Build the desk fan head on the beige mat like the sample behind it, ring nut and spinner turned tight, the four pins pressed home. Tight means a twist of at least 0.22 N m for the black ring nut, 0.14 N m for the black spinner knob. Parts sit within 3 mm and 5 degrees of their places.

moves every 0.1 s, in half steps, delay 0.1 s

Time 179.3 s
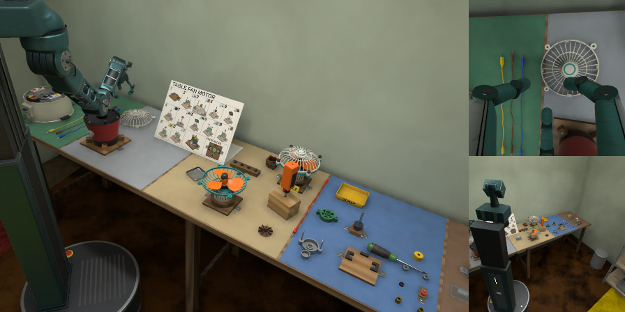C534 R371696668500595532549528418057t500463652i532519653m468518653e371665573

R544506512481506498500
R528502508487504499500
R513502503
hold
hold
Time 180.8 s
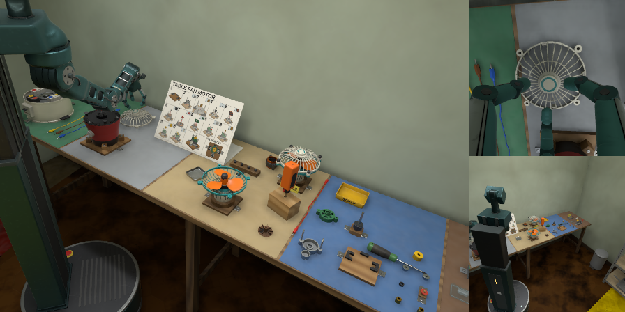C534 R382712671502598517545515412057t500463652i532519653m468518653e376666581

R500524500e500536502
hold
hold
hold
hold
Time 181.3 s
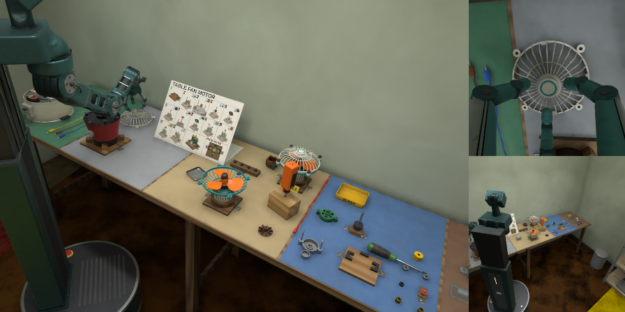C534 R382716671502598517545515412057t500463652i532519653m468518653e376673582

hold
R500506500496500501500
R500512500492500500500
R500518502488500501500
R500524502484500502500
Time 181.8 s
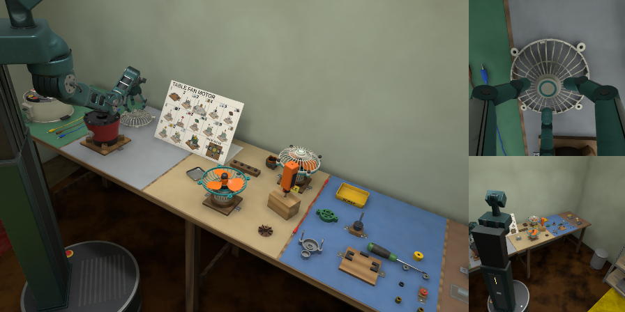C534 R382718671502599513545511411057t500463652i532519653m468518653e376671583

R501524504484500502500
R500520502486500501500t500503500i497498500m503498500
R500514502490500502500t500508500i492496500m508496500
R500510500492500502500t500512500i489494500m511494500
Rt500512500i489494500m510494500
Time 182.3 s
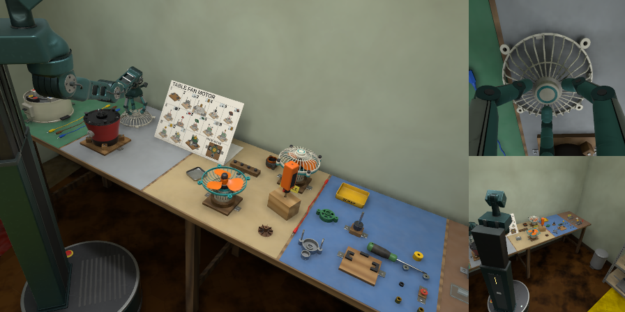C534 R382723671500600501545501411047t500469652i528516653m473516653e377660590

Rt500504499i494496498m506496498
Rt500509496i488493494m512493494
Rt500515493i481489490m519489490
R500502500t500515493i480489489m520488489
hold
R500494498
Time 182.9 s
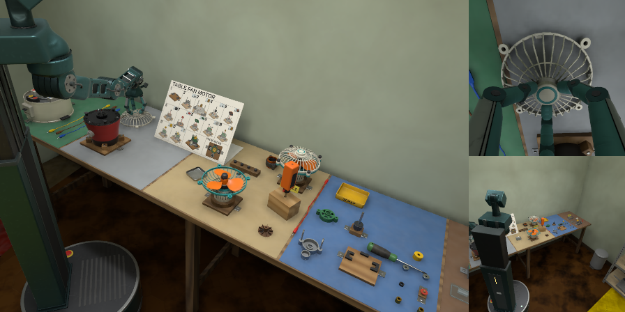C534 R382724671500600500545500411035t500475652i523513652m477513652e377657591

R500482498
R499470494508500500500
R498462484516500498500
R499460471520500497500
R500450465524502497500
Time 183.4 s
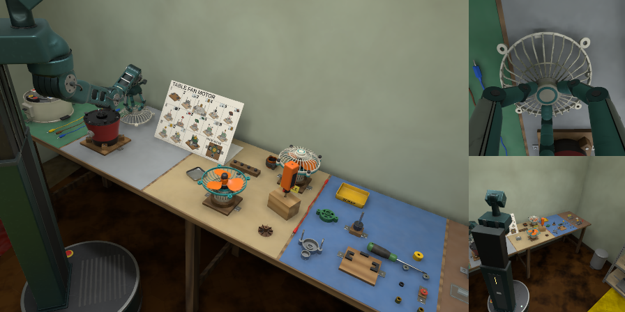C534 R382717669501600507545506411034t500476651i523513652m477513652e377666586

R503440458530504497500
R507428449532504497500
R513418440530506495500
R520412436524508497500
R528412436516510498500
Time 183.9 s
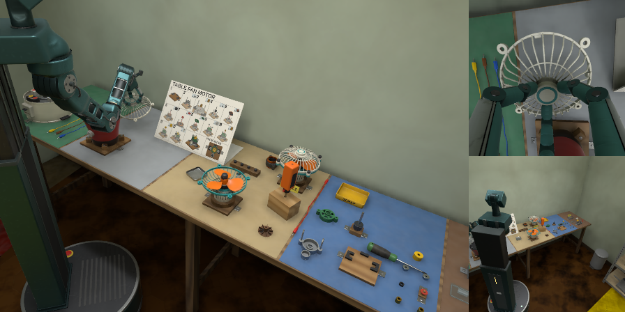C534 R384700657505594533542528413034t500476651i523513652m477513652e375685570

R539416438508512500500
R547422438502514500500
R555428438500516500500
R562432438500518500500
R567438437500520500500
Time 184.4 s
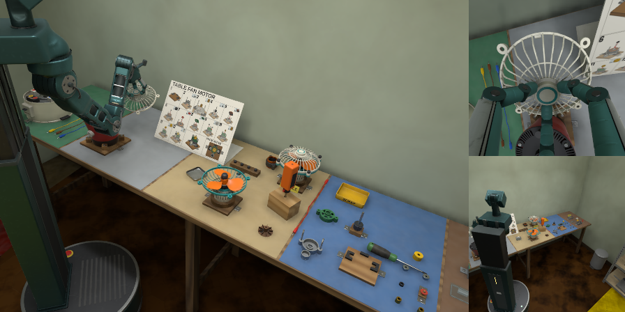C534 R395680640510592537531533411034t500476651i523513652m477513652e381686567

R574444438498522500500
R580452436498524500500
R582460436500526500500
R584468435500528500500
R583474433498528500500
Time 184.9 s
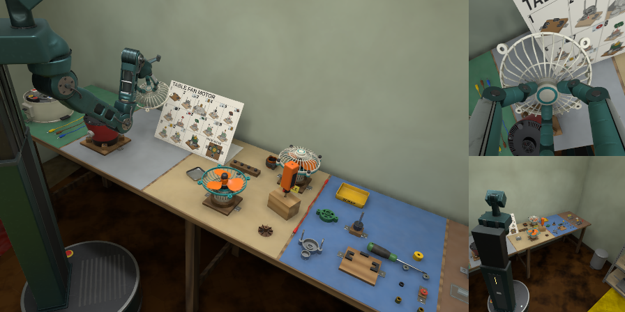C534 R415667623517592535512533406034t500476651i523513652m477513652e393682566

R585480433500528500500
R585488431500528500500
R585494431500528500500
R582498430500530500500
R582504428500530500500
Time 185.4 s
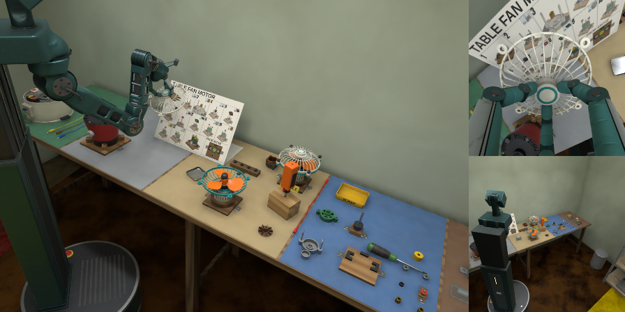C534 R437664606524592530488533407034t500476651i523513652m477513652e406679559

R579508426500528500500
R579512424500528500500
R577516425500528500500
R574518423500528500500
R570520420500528500500
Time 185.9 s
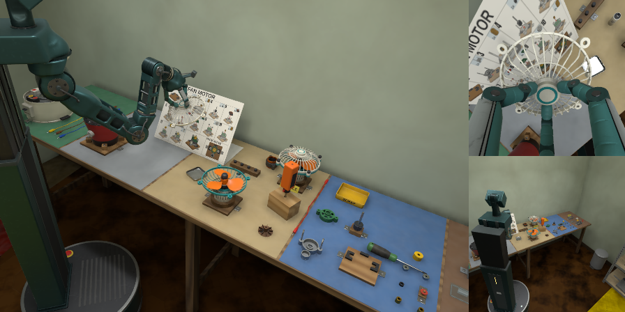C534 R458667586530592523464534413034t500476651i523513652m477513652e414681547

R567522419500528500500
R567524417500528500500
R564524415500528500500
R562524414500526498500
R558524413500526498500
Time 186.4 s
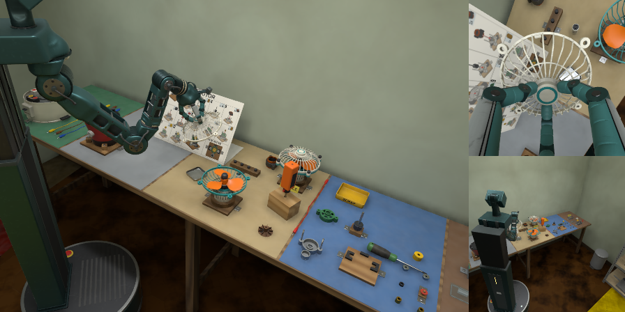C534 R476673564535593515443534425034t500476651i523513652m477513652e417684534

R557524411500526500500
R555524409500526500500
R554524407499524502500
R552522408498524511500
R553518410498524519500
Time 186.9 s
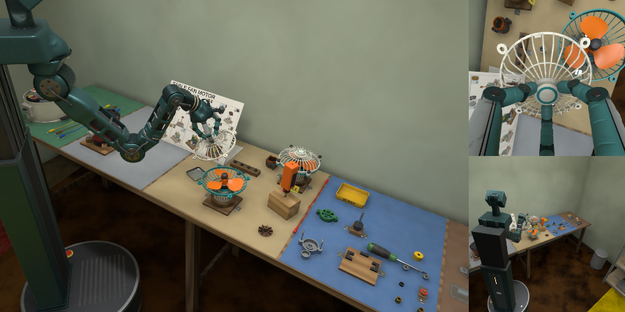C534 R491679540535593507427532439034t500476651i523513652m477513652e418685522

R550516414498522525500
R547514419497520530500
R540510427498518533500
R537508432498516533500
R527518449498512525500
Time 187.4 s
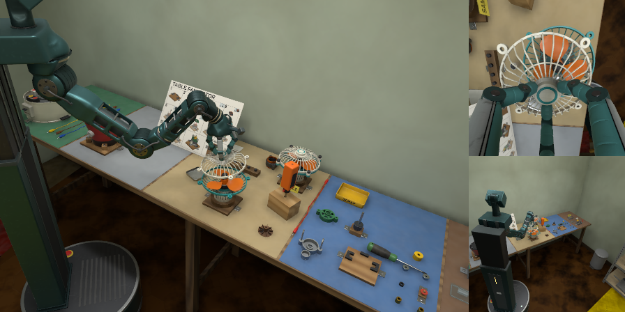C534 R502684519510599501412510454034t500476651i523513652m477513652e430673513

R515536468499508515500
R507544486499502506500
R501538496
R500524500500500500500
hold
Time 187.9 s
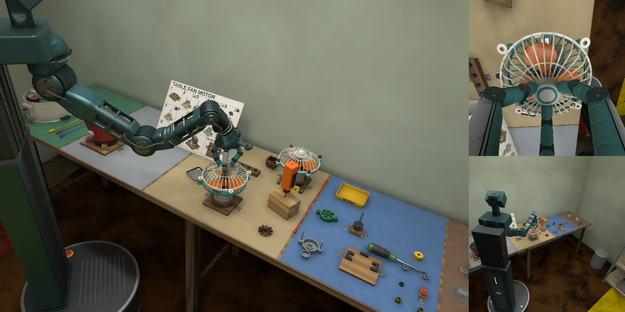C534 R505692512500600500409500458034t500476651i523513652m477513652e433668510

R500500500
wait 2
R500500502
R500502502498500500500
R499502502497500503500
R499502502
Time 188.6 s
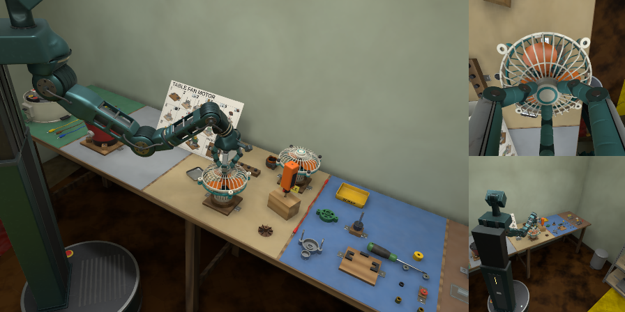C534 R505693512500600500409499458034t500476651i523513652m477513652e433669510

R499504502499500502500
R500508500
R500510500
R500510500
R500508500
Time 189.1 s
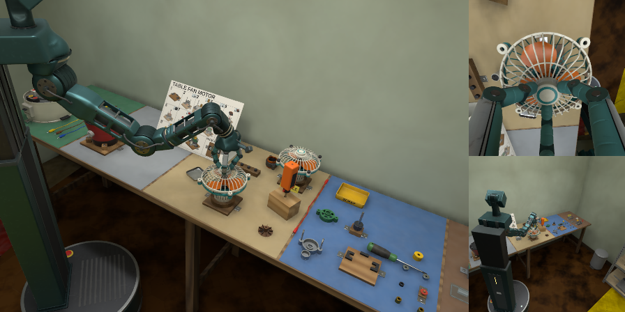C534 R505695513498600498409497458034t500476651i523513652m477513652e433669511

R500508500
R498506500
R498506500
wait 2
R500500500 B500500500
hold
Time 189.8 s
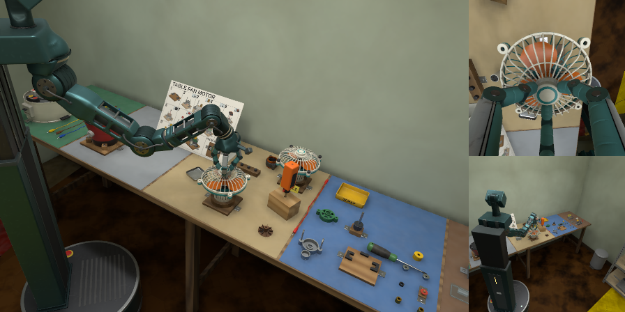C534 R505696513498600498409497458034t500476651i523513652m478513652e433669511

hold
R500500500
hold
Rt500512495i482489491m518490491
Rt500504498i491495495m509495495
Rt500494500i503502499m497502499
Rt500489501i508505500m492505500
Rt500489501i509505501m491505501
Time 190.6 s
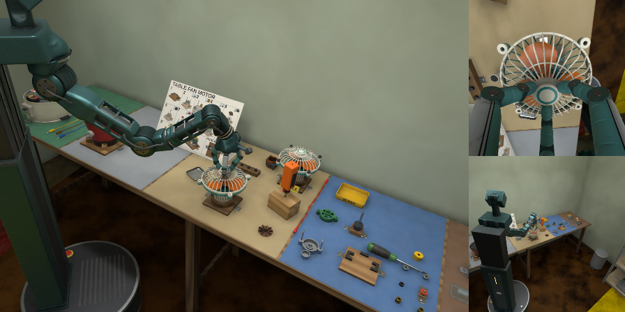C534 R505696513498600498409497458038t500472651i524514651m477514651e433669511

Rt500494501
Ri502501500m498501500
hold
R500494500t500499500i501501500m499501500
R498480500
R498466500
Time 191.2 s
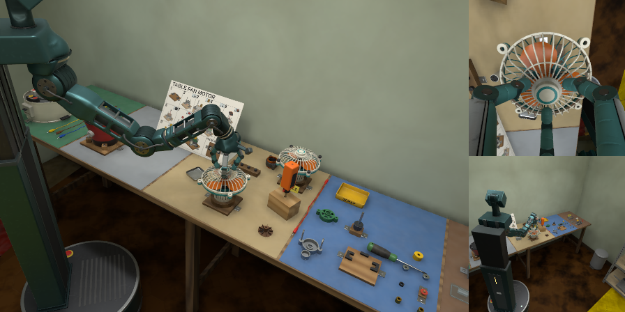C534 R505696513498600498409497458055t500464652i531518652m469518652e433669511

R500460500
R500466500
R500482500
hold
hold
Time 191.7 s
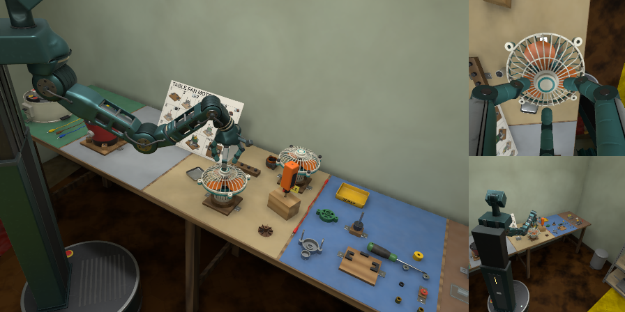C534 R505688513498600498409497458057t500463652i532518652m468518652e435666510

hold
Rt500494502i505503502m495503502
Rt500479504i518510504m482510504
Rt500464502i531518502m469518502
Rt500466499i534519498m466519498
Rt500474496i524514496m476514496
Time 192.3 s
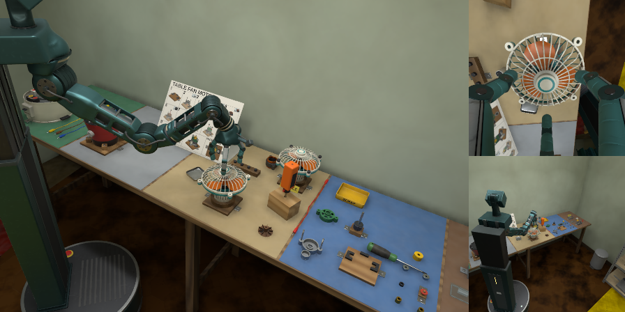C534 R505688513498600498409497458112t500434656i555532657m445532656e435666510

Rt500487497
hold
hold
hold
R499498502501498496500t500510500i496498500m504498500
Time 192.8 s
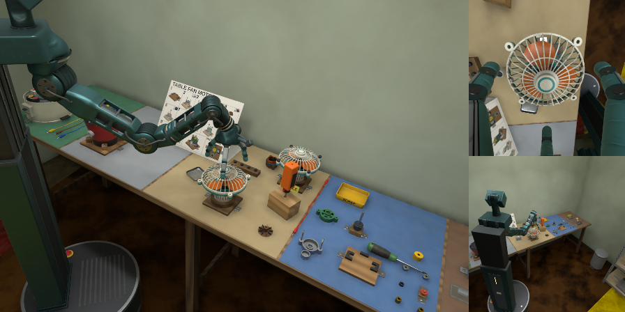C534 R505688513498600498409497458148t500416653i573542653m427542653e435666510

R497494507500496492500t500513500i491495500m509495500
R498492511501494485500t500511500i490494500m510494500
R497490515502492481500t500507499i491495499m509495499
R496488519502490475500t500505499i491495499m509495499
R495484524501488471500t500504500i491495500m510494500
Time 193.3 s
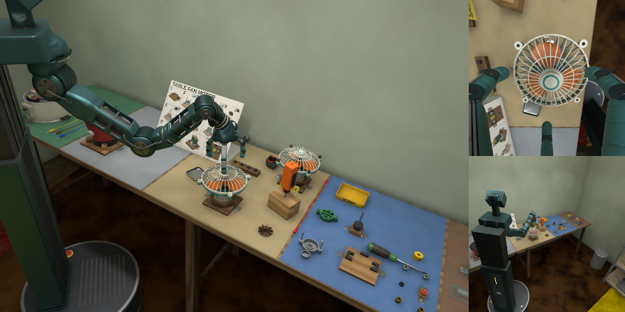C534 R505686515510600499412508454122t500431653i560535653m440535652e432670511

R494482528499484471500t500505500i490494500m511494500
R495480530498482472500t500507500i489494500m511494500
R496476534498482472500t500508500i490494500m511494500
R496476538498480474500t500508500i490494500m511494500
R496476538496480482500t500508500i490494496m511494495
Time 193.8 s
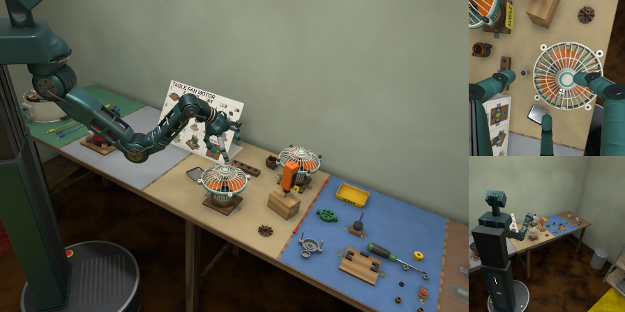C534 R504680523535593502425530441091t500441652i545526652m456525652e425678513

R498476535496480491500t500508500i490494492m510494490
R498482527496486493500t500508500i490494488m510494486
R498488517499490494500t500511497i489494488m510494489
Rt500512492i490494492m510494494
Rt500511489i491495496m509495498
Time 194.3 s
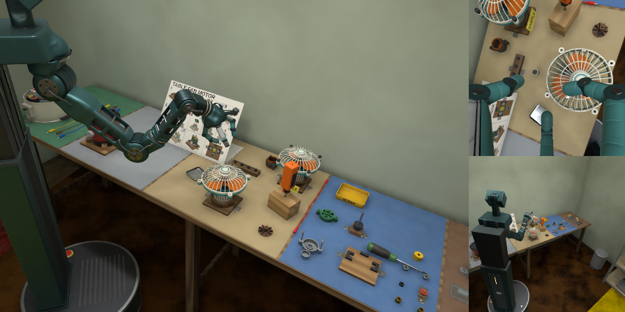C534 R504676530543590504436534431055t500456651i528516639m473515638e424680516

R500500500t500512488m505497500
Rt500511492i495497500m504498500
Rt500508496
R500500500500500498500t500506499i498499500
Rt500505500
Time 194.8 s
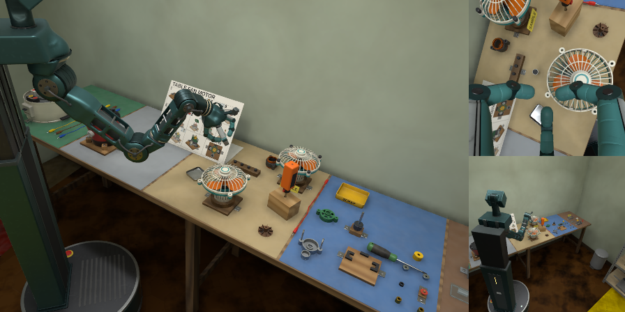C534 R504676530543590505436534431031t500473637i519511637m481511637e424679516

R500500500t500505500 B508500496
Rt500503499i498499499m502499499 B521500488
Rt500505497i494497496m506497496 B537499477
R511508502t500501500i499500500m500500499 B549498467
R512508499i502501501m498501501 B558498463
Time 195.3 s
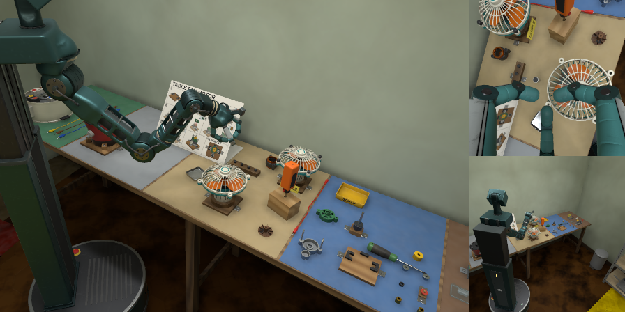C534 R513675527545589503434535433021t500480635i516509635m485509635e431680516

B561497463
B560497463
B554498468
B544498476
B531499482
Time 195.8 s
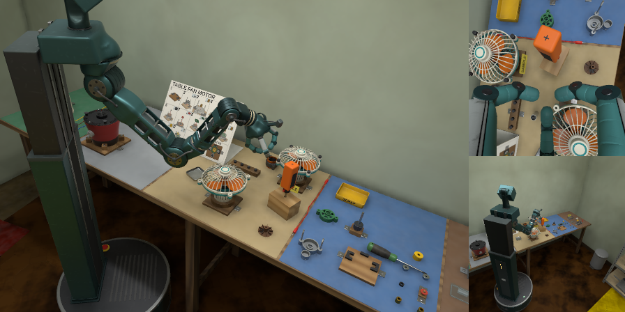C534 R545676513544590498427534441026t500479637i518511636m482511636e461680512

R494496501 B516499490
hold
hold
hold
hold
